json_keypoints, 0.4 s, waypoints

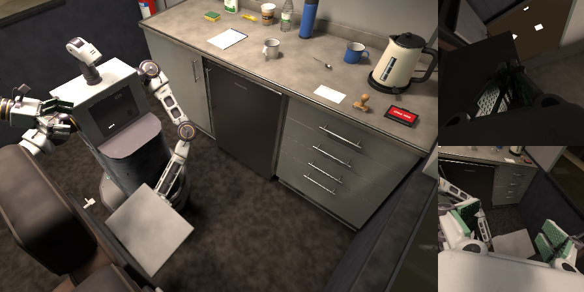R 347 -213 1174, 46 73 -51, 86 -51 4, 112. L 538 -125 649, 75 -11 65, 0 99 17, 8. Camera 1120 -311 1723, -47 44 -76, 73 68 -7
{"right": {"points": [292.1, -300.2, 1235.9, 290.6, -179.4, 1171.3, 403.8, -246.9, 1177.3]}, "left": {"points": [447.7, -112.2, 571.4, 538.2, -111.5, 651.3, 538.3, -138.7, 646.7]}}

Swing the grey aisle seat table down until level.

{"right": {"points": [292.1, -300.3, 1235.7, 290.6, -179.5, 1171.2, 403.8, -247.0, 1177.1]}, "left": {"points": [447.5, -130.0, 537.3, 539.1, -121.4, 615.0, 539.1, -141.4, 614.7]}}
